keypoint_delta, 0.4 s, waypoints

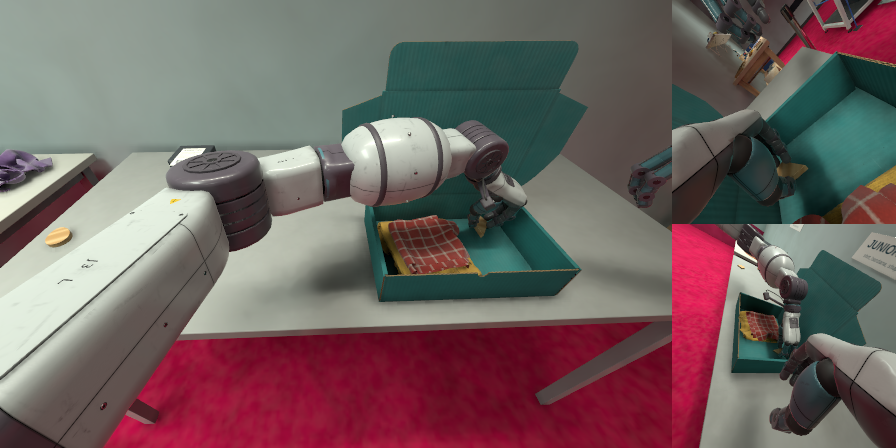R 598 284 371, 0 100 0, -86 0 51, 50, tips 21 23 153, 30 93 155, 6 93 154. L 375 442 502, 0 97 25, -99 3 -11, 25, tips 22 -34 153, 30 -77 154, 5 -83 156. Base. Head -5 42. Camera 490, 0 67 74, 100 0 0

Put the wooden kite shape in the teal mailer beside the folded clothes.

R500500500496500502504500498t500500500i500500500 L499511500515501501485501498t501490498i499505499m501508497 B500500500 E499499
